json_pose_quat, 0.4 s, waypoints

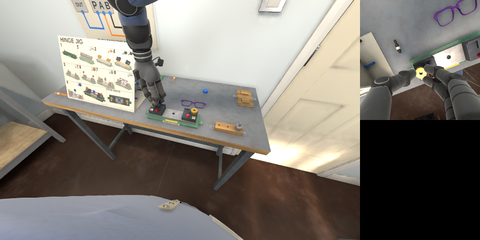R 475 302 83, 0 0 -100, -34 -94 0, 16, tips 0 -20 176, 15 19 178, -15 18 178. Base. Camera 127 29 426, 61 25 -75, 38 -93 0
{"arm": {"position": [0.475, 0.302, 0.083], "rotation": [0.002, 0.985, -0.174, 0.001], "gripper": 0.016, "thumb": [0.000, -0.020, 0.176], "index": [0.015, 0.019, 0.178], "middle": [-0.015, 0.018, 0.178]}, "base": [0.000, 0.000, 0.000]}

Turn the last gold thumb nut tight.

{"arm": {"position": [0.476, 0.301, 0.082], "rotation": [0.000, 0.839, -0.543, 0.003], "gripper": 0.002, "thumb": [0.000, -0.017, 0.175], "index": [0.015, 0.014, 0.177], "middle": [-0.015, 0.016, 0.177]}}
